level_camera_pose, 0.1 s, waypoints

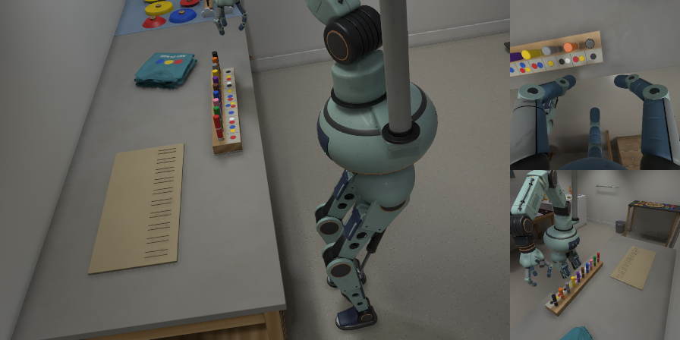R -191 725 1678, -7 100 0, 56 4 83, 66, tips 0 -41 147, 35 21 147, -36 20 146. Base. Camera 1720, -9 64 76, 99 13 0
R452681669493600500556504583066t500500500i500500500m500500500 B500500500

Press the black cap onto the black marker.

done
